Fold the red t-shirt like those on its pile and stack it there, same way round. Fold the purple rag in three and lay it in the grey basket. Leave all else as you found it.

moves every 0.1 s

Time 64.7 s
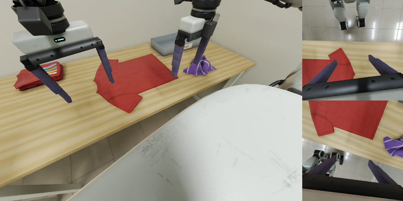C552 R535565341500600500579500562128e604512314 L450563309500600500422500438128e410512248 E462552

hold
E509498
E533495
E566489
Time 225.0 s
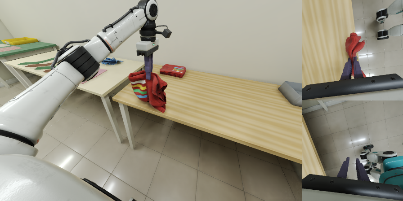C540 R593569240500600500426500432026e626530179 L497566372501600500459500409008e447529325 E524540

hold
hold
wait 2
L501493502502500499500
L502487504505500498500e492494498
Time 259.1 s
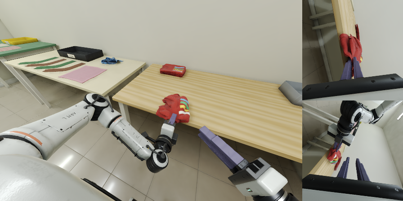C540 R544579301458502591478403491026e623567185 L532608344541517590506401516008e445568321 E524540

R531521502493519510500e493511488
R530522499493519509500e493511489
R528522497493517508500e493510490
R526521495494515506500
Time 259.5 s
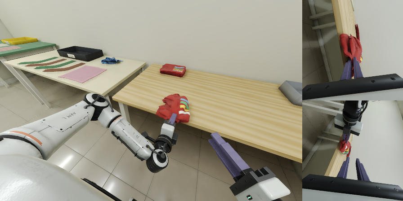C540 R557588300482508598491401506026e620572180 L532608344541517590506401516008e445568321 E524540

R524520493494514505500
R520518492494512504500
R516516492495510504500e494506492
R514514493496509503500
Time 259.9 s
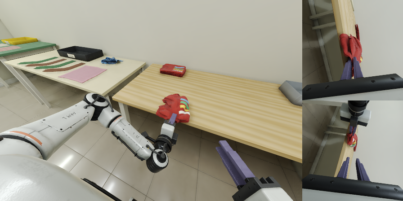C540 R565596296499515599499401515026e618574176 L532608344541517590506401516008e445568321 E524540

R510510494497507502500
R506506496498504501500
R503504498
hold
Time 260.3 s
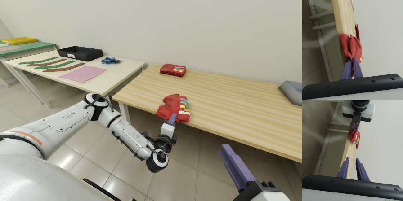C540 R568598295504517598501401517026e617575175 L532608344541517590506401516008e445568321 E524540

hold
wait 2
R491504507501499500512 L498502497
R481509514502498500524 L496502493500500500500
R478511517502497500500 L496502492
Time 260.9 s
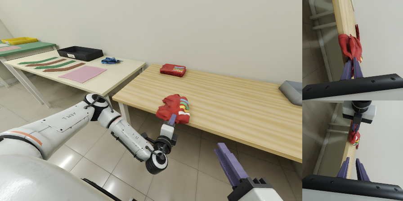C540 R564600298502516599501401516026e614581177 L531608342541517590506401516008e445569320 E524540

R478511516502496500537 L496501493501500500500
R478511516502496500500 L497500493e503499500
R478511516502496500513 L497500492501500500500
R478511516502496500500 L496500492
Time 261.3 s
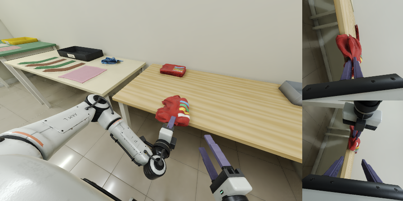C540 R554605305497512599500401512075e607591183 L529608339541516590506401514008e446570320 E524540

R479510515502497500500 L496500493501500500500
R487506509
L500500499
hold
